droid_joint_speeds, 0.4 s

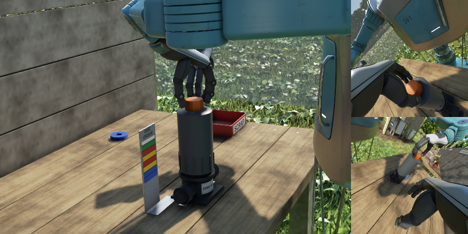R joints 80 71 -83 111 106 -54 -44, 423 -254 176, 0 0 -100, 26 97 0, 69, tips 15 5 125, 21 88 126, 4 89 125. L joints 96 17 -93 83 126 -76 -76, 409 -4 228, 0 0 -100, 73 68 0, 46, tips 15 -16 124, 21 -77 126, 4 -78 125. Torso joints 322. Base. Camera 262 1017 509, 18 -94 -30, -98 -17 -5

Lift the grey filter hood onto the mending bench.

[0.01, 0.00, 0.00, 0.01, 0.00, -0.01, 0.01, 0.28, 0.000, 0.000, 0.000, 0.000, 0.000, 0.000, 0.000, 0.000, 0.000, 0.04, -0.72, -0.06, -0.80, -0.11, -1.19, -1.75, 0.51, 0.000, 0.000, 0.000, 0.000, 0.000, 0.000, 0.000, 0.000, 0.000, -0.004, 0.000, 0.000, 0.000]
